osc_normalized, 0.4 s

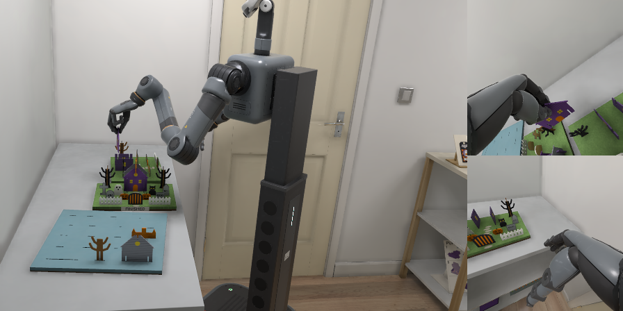R 431 -110 78, -10 52 -85, 99 2 -10, 96, tips 17 -13 122, 29 106 123, 6 107 125, -18 107 121. L 492 317 228, 5 6 -100, -69 -72 -7, 0, tips 17 -41 123, 24 -55 124, 6 -55 124, -14 -43 57. Base. Camera -811 1639 764, 47 -82 -32, -85 -52 9

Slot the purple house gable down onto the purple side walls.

[0.000, 0.000, 0.000, 0.000, 0.000, 0.000, -1.00, 0.000, 0.000, 0.000, 0.000, 0.000, 0.000, 0.000, 0.000, 0.000, 0.000, 0.000, 0.000, 0.213, -0.527, -0.118, -0.001, -0.005, -0.091, 1.00, 0.000, 0.000, 0.000, 0.000, 0.000, 0.000, 0.000, 0.000, 0.000, 0.000, 0.000, 0.000, 0.000, 0.000, 0.000]
